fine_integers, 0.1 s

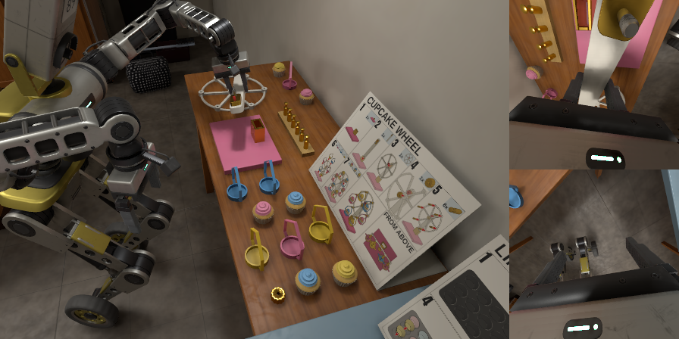R 375 -277 229, 0 0 -100, 0 -100 0, 110. L 476 289 165, 17 19 -97, -97 -14 -20, 39. Base. Camera 651 -703 768, -9 71 -70, 99 12 0
37476,-27730,22851,31413,-1,-18,11000,47568,28864,16519,-22000,18695,-156,3926,0,0,0

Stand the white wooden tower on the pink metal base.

37475,-27740,22840,31417,-2,0,11000,47569,28863,16519,-22028,18664,-136,2954,1161,27,1189
